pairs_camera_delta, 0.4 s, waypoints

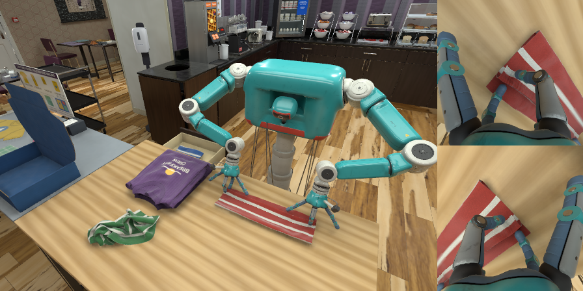R 41 202 1079, -15 95 27, 48 -17 86, 28, tips 0 -21 123, 96 0 108, 0 21 123, -96 0 109. L 369 298 921, -15 95 27, -43 18 -88, 24, tips 0 20 123, 94 0 110, 0 -18 123, -94 0 111. Base. Camera 1590, -2 -83 -55

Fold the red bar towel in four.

R: position x=+0 y=+0 z=+0 rotation rx=+0.4 ry=+0.1 rz=-0.2 grip=-2 thumb thumb_x=+0 thumb_y=+1 thumb_z=+0 index index_x=+0 index_y=+0 index_z=+0 middle middle_x=+0 middle_y=-1 middle_z=+0 ring ring_x=-1 ring_y=+0 ring_z=+0 | L: position x=-2 y=-1 z=-2 rotation rx=+0.6 ry=+0.2 rz=-0.3 grip=+3 thumb thumb_x=+0 thumb_y=+2 thumb_z=+0 index index_x=+2 index_y=+0 index_z=-2 middle middle_x=+0 middle_y=-2 middle_z=+0 ring ring_x=-3 ring_y=+0 ring_z=-3
